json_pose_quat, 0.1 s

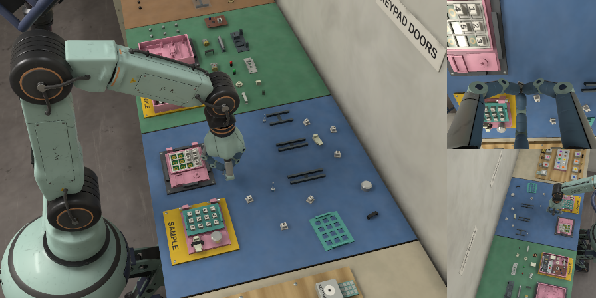R 355 12 54, 0 0 -100, 86 -52 0, 7, tips 0 -12 132, 10 5 133, -11 6 133. Base. Camera 239 -706 936, 10 66 -74, 97 -22 -6
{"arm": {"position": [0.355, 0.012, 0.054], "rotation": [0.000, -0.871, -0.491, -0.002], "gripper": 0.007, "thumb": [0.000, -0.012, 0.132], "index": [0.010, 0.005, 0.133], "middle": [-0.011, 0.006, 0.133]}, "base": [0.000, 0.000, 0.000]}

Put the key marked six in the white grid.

{"arm": {"position": [0.321, 0.043, 0.054], "rotation": [0.004, -0.954, -0.300, -0.001], "gripper": 0.000, "thumb": [0.000, -0.006, 0.129], "index": [0.002, 0.001, 0.127], "middle": [-0.003, 0.001, 0.127]}}
